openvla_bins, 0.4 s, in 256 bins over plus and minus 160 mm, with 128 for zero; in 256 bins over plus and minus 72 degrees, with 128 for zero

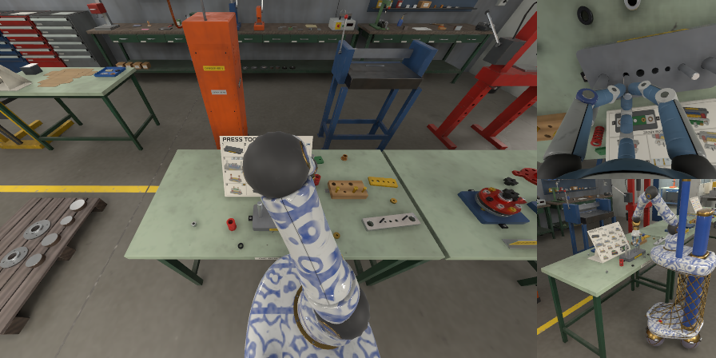R 117 125 761, 0 64 77, -77 -49 41, 5, tips 0 -10 146, 10 5 145, -9 5 146. Base. Head 0 50. Camera 1604, 0 -65 -76

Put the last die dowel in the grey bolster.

129 134 135 129 127 129 30 128 128 128 128 128 128 128 128 128 128 128 128 128 128
